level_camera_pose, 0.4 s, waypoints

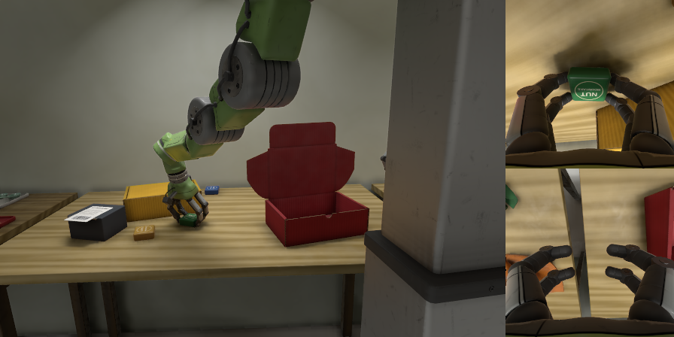R 474 252 937, 0 100 -9, -100 0 2, 45, tips 18 -31 131, 18 30 131, -18 31 130, -18 -31 130. L -213 382 952, 12 96 27, -92 1 39, 53, tips 18 33 146, 18 -35 146, -18 -35 147, -18 33 146. Base. Camera 402, -1 23 97, 100 3 0
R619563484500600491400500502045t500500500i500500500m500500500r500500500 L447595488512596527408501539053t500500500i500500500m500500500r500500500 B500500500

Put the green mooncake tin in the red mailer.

R618563484500600491400500502045i500500499 L447579487512596526408501539038t500486496i500521495m500523495r500479495
